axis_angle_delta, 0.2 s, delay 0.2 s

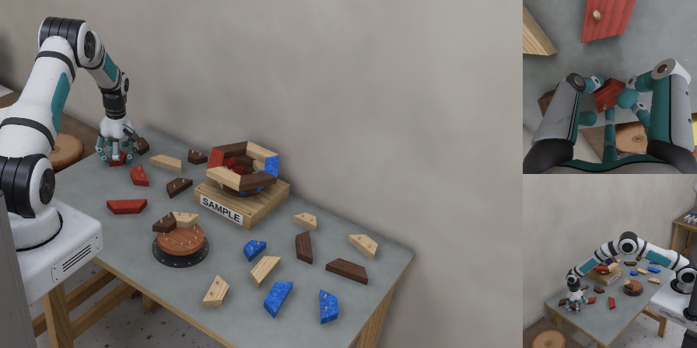R 630 301 19, 0 0 -100, -34 94 0, 47, tips 0 -29 149, 26 -8 108, 19 26 148, -19 26 149, -25 -9 108. Base. Camera -464 -790 1048, 72 39 -58, 52 -85 8

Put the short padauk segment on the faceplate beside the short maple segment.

position: 0.0 0.0 0.0; gripper: 3.8; thumb: 0.0 0.5 0.0; index: 0.0 0.0 0.0; middle: -0.3 -0.3 0.0; ring: 0.3 -0.3 0.0; little: 0.0 0.0 0.0
base: 0.0 0.0 0.0
